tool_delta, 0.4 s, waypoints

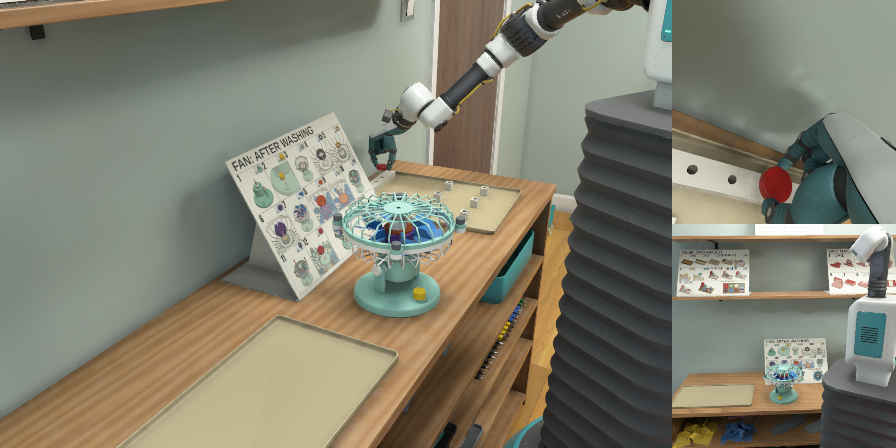R 118 564 1668, 0 100 0, -72 0 69, 18, tips 15 23 124, 15 68 125, 7 45 63, -10 43 55, -22 42 51. Base. Camera 627, -1 41 91, 100 2 0

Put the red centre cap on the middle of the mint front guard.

R606391473500499507484t500511497i501489497m500500500r500500500l500500500 B500500500
